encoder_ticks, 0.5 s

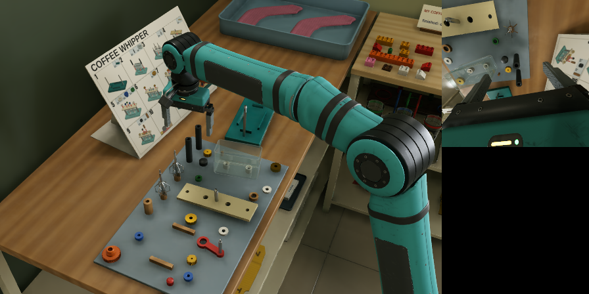R joints 40 16 82 0 82 64, 643 -487 138, -1 0 -100, 97 -24 -1, 110. Camera 458 527 980, 7 -74 -67, -100 -10 1
2502,2230,2983,2047,2982,2773,110

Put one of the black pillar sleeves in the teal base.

2502,2231,2994,2047,2969,2771,110
